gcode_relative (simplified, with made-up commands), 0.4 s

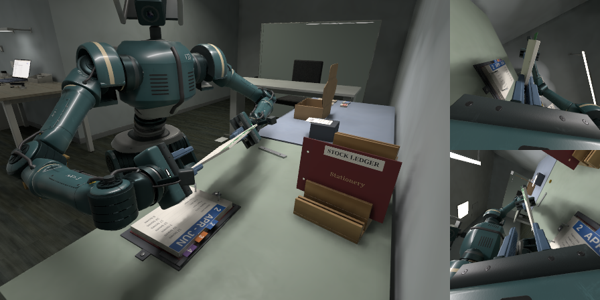R 453 -196 176, -31 95 -7, 57 13 -81, 33. L 385 22 153, 36 -93 3, -58 -19 79, 5. Base. Camera 849 -502 410, -64 66 -39, 72 70 1

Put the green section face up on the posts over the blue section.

T2 G91 G1 X-1.1 Y-1.1 Z7.1 A-2.3 B1.1 C-2.5 S0.3
